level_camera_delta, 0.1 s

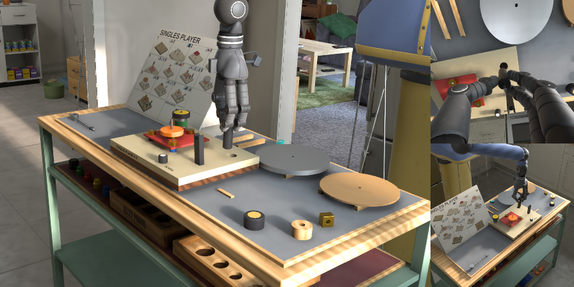R 38 364 1190, 0 100 1, 40 1 -92, 11, tips 0 -17 176, 15 18 178, -15 13 177. Base. Camera 500, 1 33 94, 100 -3 0

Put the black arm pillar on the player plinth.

R501501501500500500490t500511496i500486495m500496498 B500500500
